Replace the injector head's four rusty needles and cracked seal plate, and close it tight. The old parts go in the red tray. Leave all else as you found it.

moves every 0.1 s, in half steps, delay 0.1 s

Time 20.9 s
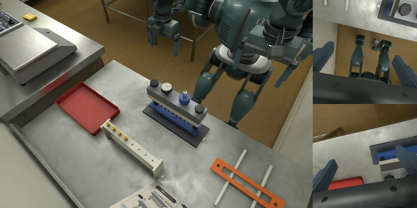C554 R503621409500600499577499436110e478581479 L567600344501600500423501564110e642557339

hold
R500494500 L500494500
R500480500e500482500 L500480500e500482500
R500464500e500464500 L500464500e500464500
R500458500e500456500 L500458500e500456500
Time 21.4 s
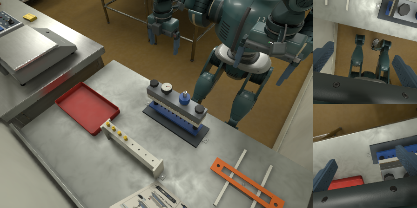C554 R503618409500600499577499436110e478579479 L567596344501600500423501564110e641556339

R500462500e500460500 L500464500e501460498
R500474500e500470500 L500476500e501470498
L500490500
hold
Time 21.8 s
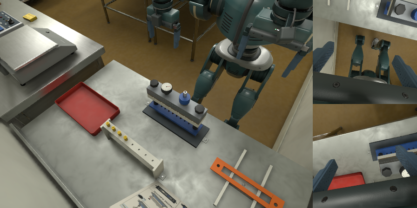C554 R503611409500600499577499436110e478571479 L567590344501600500423501564110e642547339

hold
hold
hold
B502497502
B508492506
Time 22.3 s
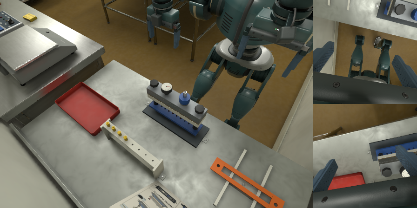C554 R503611409500600499577499436110e478571479 L567590344501600500423501564110e641547339

B514485511
B520479516
B525474520
B529470522
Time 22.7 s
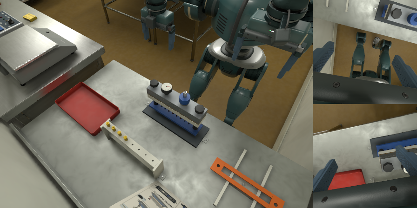C554 R496611406500600499579500439110e469570475 L562590343501600500421501561110e637547340

B531468524
B533467526
B533467526
B531468524
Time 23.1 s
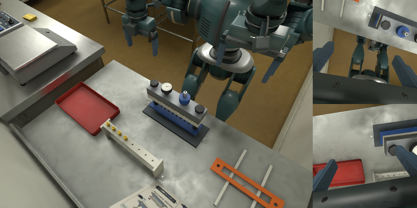C554 R480611396500600499583499444110e448570463 L550590339501600500417501555110e625547341

B527471521
B523476519
B518481515
B513487510
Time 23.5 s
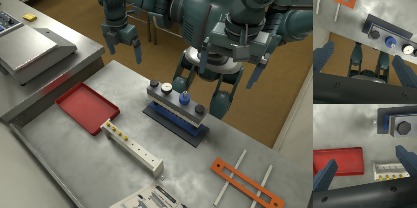C554 R466611387501600499587499450110e430571451 L539590334501600500413501550110e614547341

B507493505
hold
hold
hold
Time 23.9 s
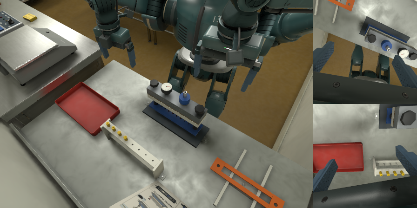C554 R462611384500600499588499452110e424571447 L536590332501600500412501548110e611547341

hold
hold
L503502499
L510512498501506498500e508516488
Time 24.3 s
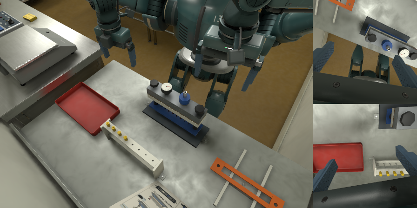C554 R462611384500600499588499452110e425571448 L537590332501600500412501548110e611547341

L521528494503514499500e518538473
L532542489503518499500e530558461
L543550485502520501500e540572459
L548550484499520502500e544578466
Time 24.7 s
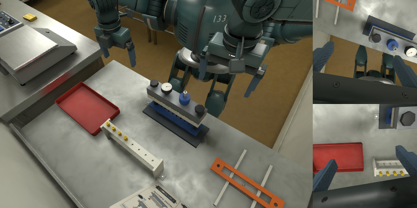C554 R462611384500600499588499452110e425570448 L541595331501600501417500555110e615554336

L544544484497516501500e543570476
L536534486497510501500e534556485
L522520491e521534493
L510508498500502500500
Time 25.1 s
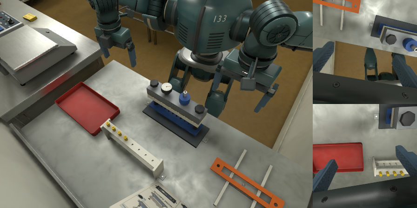C554 R462611384500600499588499452110e425571448 L550605327500600500424500564110e624569330

hold
hold
hold
R513504497500544500493 L493504505500506500494
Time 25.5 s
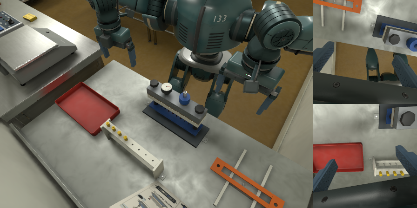C554 R462611384500600499588499452110e425571448 L552606327500600500424500565110e625571330

R525508494500588500487 L486510511500512500487
R530510493500606500500e512474488 L481514515500514500500
R529510494500608500493e514470489 L480516517500516500493
R528508494500608500500e514472489 L480516517500518500500
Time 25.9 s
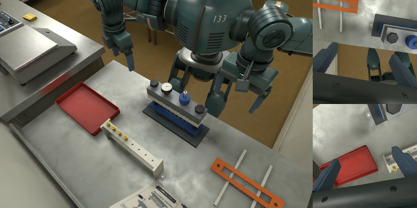C554 R466613383500600499552499415097e426567446 L549607329500600500429500570097e623571329

R528508494500606500493e515472487 L478516518500518500492
R529508494500606500500e518472486 L479516516500518500500
R529508494500606500494e518470486 L480514517499518502493
R528508494500608500500e520468487 L480514517499518502500
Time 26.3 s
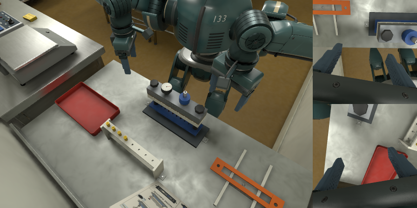C554 R473615381500600500475500403083e430561443 L544611333500600500439500579082e619571328

R528510494499608502493e524466487 L478516518500518500492
R529510494499606502500e527466486 L478518518500518500500
R529508494500606500493e529466487 L480516517500518500493
R529508492500608500500e530464488 L480514517500518500500
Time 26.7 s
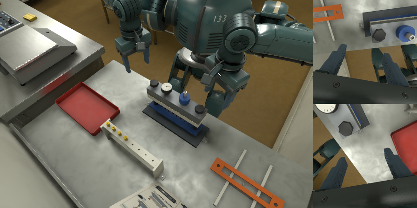C554 R479617380499600500413499451070e435554440 L540614337500600500451500587067e614572326

R528508494500608500494e535462488 L479514516500516500493
R529508494500606500500e539460488 L479516516500516500500
R528510494499606502494e534468485 L481518515500518500496
R526512493499606502500e519486480 L485522513500518500500
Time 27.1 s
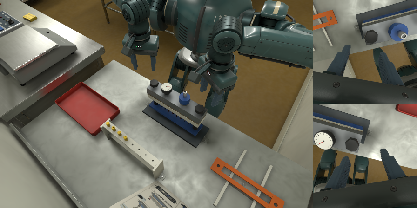C554 R485618378500600500404500528057e443545437 L535618341500600500462500593053e609572325

R525514494500608500497e520488483 L488524512500516500500
R520520496500608500500e517490484 L491526509500514500500
R514524498499606502500e515492483 L496528505500514500500
R509530500499604502500e508498484 L497526501500512500500
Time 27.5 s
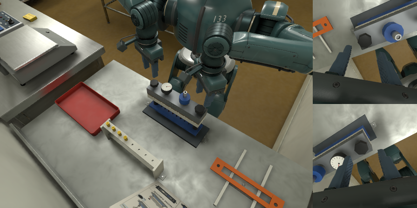C554 R490622377500600500454500589048e447542433 L532623343500600500474500597049e606574324

R503534499500596500500 L500522500500510500500
R500522500500560500500 L500514500
R500506500500520500500
R500500500
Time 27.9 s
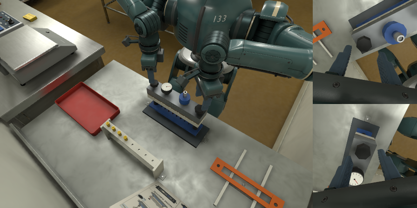C554 R491628377500600500516500599048e450541430 L532628343500600500481500598049e605576323

R500500500500500500500
hold
hold
R502514496 L501516498
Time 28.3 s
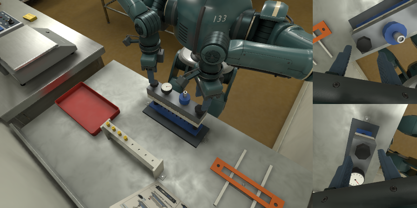C554 R491628377500600500518500598048e450541430 L532628343500600500481500598049e605576323

R502530492498500499500 L501534498
R502534492 L501540498
R502532496 L499536497
R503528499 L500534500
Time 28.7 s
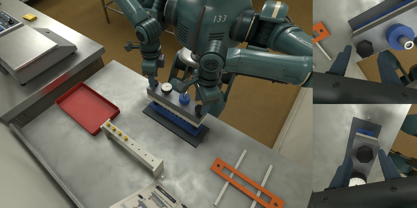C554 R492633375500600499518501598048e451542427 L532634343500600500481500598049e605579322

R502524501 L500528500
R500514500 L500516500
hold
L500500500
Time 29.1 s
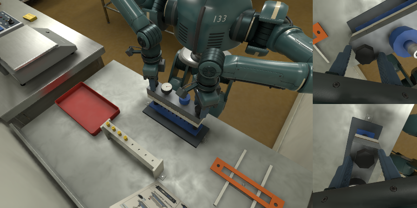C554 R492638375500600499518501598048e451543424 L532639343500600500481500598049e605582321

R500500500500498500460 L500500500500500500460
R500500500500498500460 L500500500500500500460
R500500500500500500460 L500500500500500500460
R500500500500500500464 L500500500500500500464
